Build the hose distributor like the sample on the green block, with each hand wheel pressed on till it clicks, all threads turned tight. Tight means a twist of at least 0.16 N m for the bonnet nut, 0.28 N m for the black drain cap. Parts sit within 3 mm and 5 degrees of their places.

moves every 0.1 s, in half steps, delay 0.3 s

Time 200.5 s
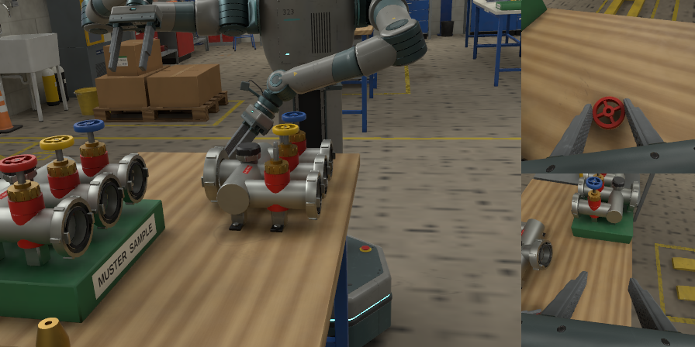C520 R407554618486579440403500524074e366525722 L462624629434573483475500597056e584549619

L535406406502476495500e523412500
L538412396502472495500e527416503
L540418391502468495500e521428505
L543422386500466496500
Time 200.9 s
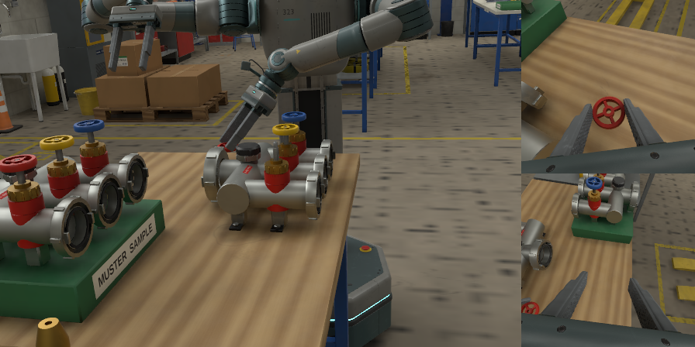C520 R407554618486579440403500524074e366525722 L466609619437575479468499595056e587534618

L543426386500466496500
L544430383499466496500
L545434381499466498500
L544436379497466499500
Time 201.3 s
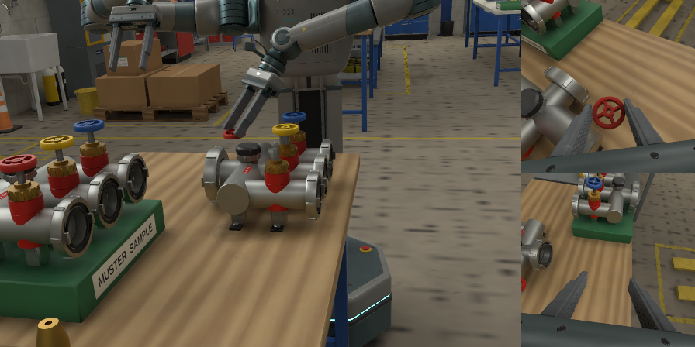C520 R407554618486579440403500524074e366525722 L472595600444577469451499587056e592520618

L546440378498466501500
L546442378496468501500
L547446376496468501500
L547450374494466502500
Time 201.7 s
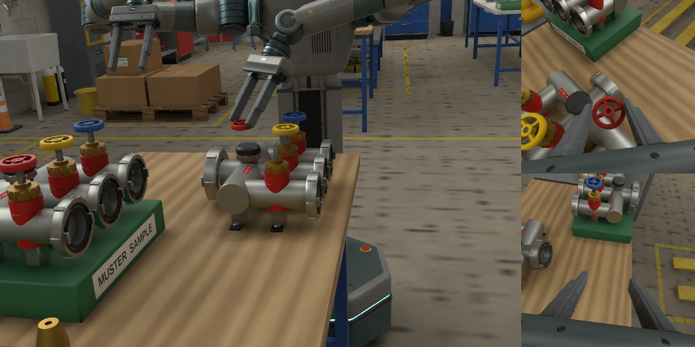C520 R407554618486579440403500524074e366525722 L479585580452577459435500576056e594513619

L547456374493466505500e481496501
L549462373493468505500e478502500
L549472373493472505500e476510498
L546484378495478504500
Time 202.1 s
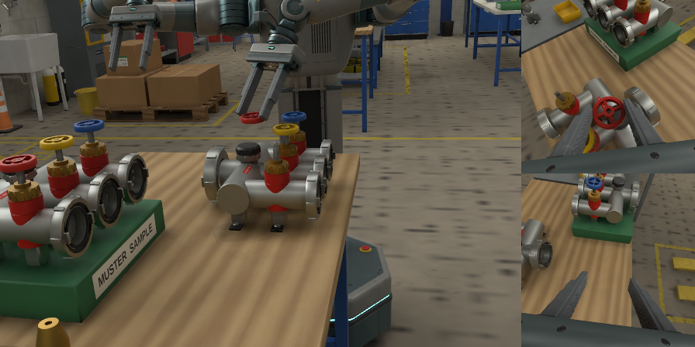C520 R407554618486579440403500524074e366525722 L486576559460576450422500563056e594510620

L539506398494484502500
L530526420496490501500
L519536452
L511534477
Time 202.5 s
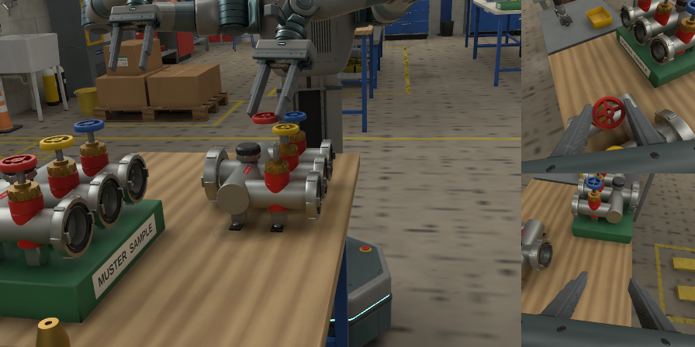C520 R407554618486579440403500524074e366525722 L494572537466574442413500550056e591511620

L505522496
hold
hold
hold
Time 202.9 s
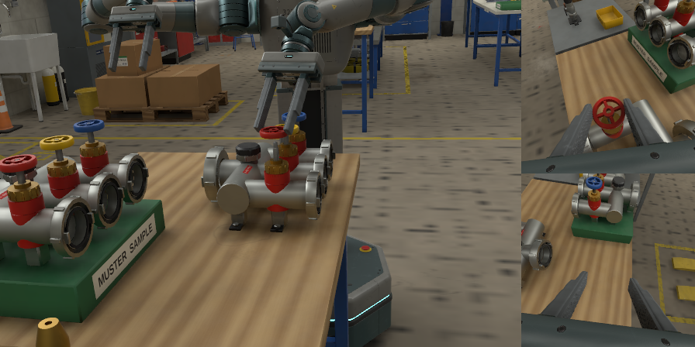C520 R407554618486579440403500524074e366525722 L497578529468573440412500547056e588517619

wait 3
L501496504
hold
hold
L504504505
L505512507
L504518505
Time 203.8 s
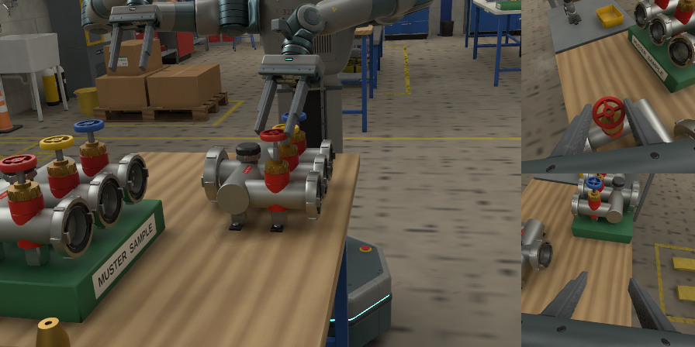C520 R407554618486579440403500524074e366525722 L497579529468573440412500547056e588518619

L504520505
L503518503
L503514503
hold
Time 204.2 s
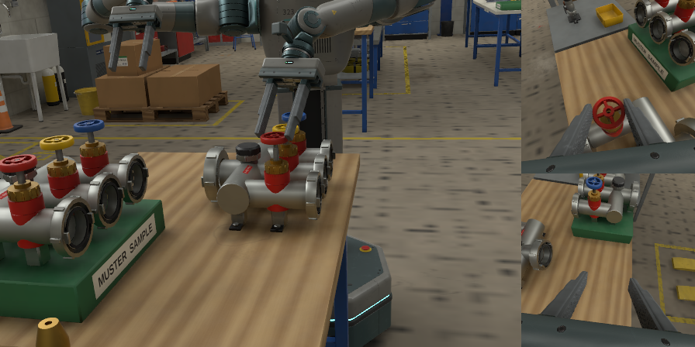C520 R407554618486579440403500524074e366525722 L497581529468573440412500547056e588519619

hold
hold
hold
L501508502
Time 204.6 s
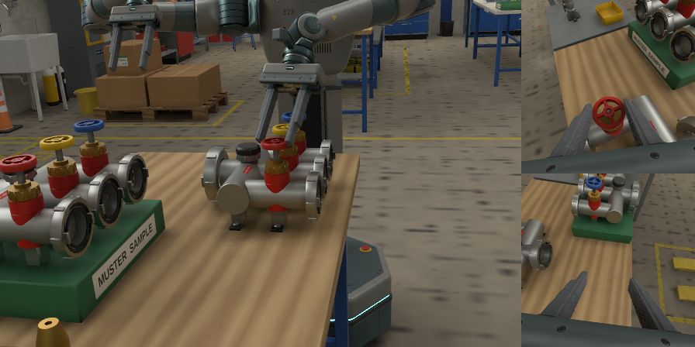C520 R407554618486579440403500524074e366525722 L497584529468573440412500547056e588520618

L500516500
L500522500
L499528498
L499530498
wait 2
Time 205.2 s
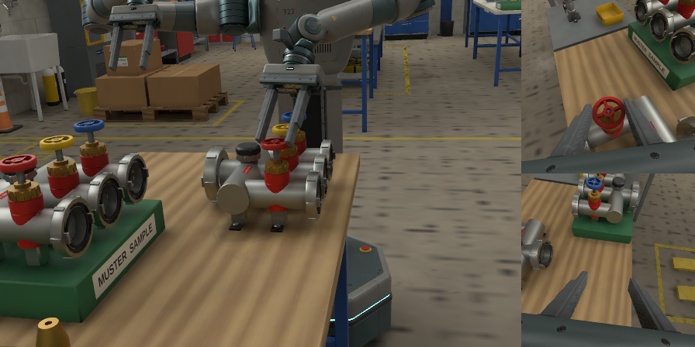C520 R407554619486579440403500524074e366525722 L497584529468573439412500547056e588521618

L502518499
L503508501
L503496503e494488502
L504488505
hold
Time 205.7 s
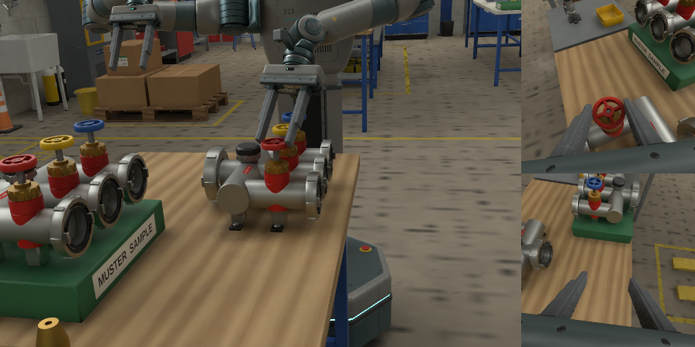C520 R407554618486579440403500524074e366525722 L497584529467572439412500547056e588522618

hold
L502490506
hold
hold
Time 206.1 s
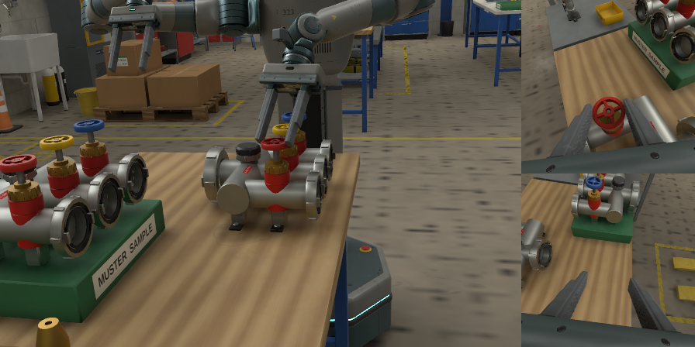C520 R406555618486579440403500524074e366525722 L497583529468573440412500547056e588520618

hold
L503506501
L503514501
L502522499
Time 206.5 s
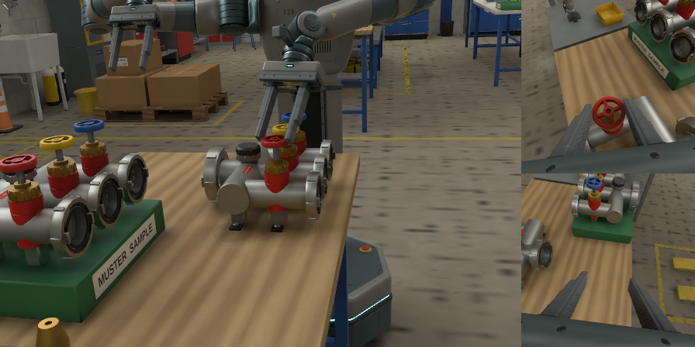C520 R407554618486579440403500524074e366525722 L497582529468573440412500547056e588519618

L499524498
L500530500
L499536498
R501500497
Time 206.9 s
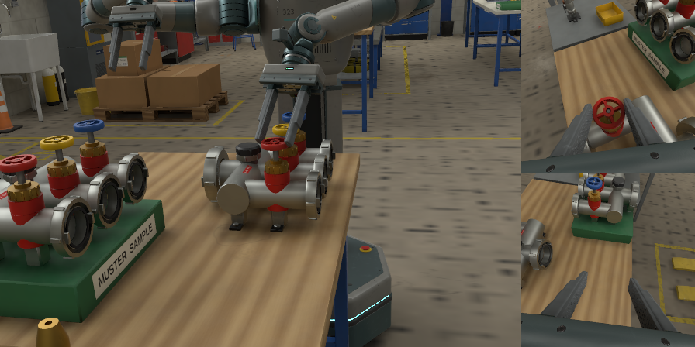C520 R407554618486579440403500524074e366525722 L497584529468573439412500547056e588520618

L501538497
hold
hold
L503528501
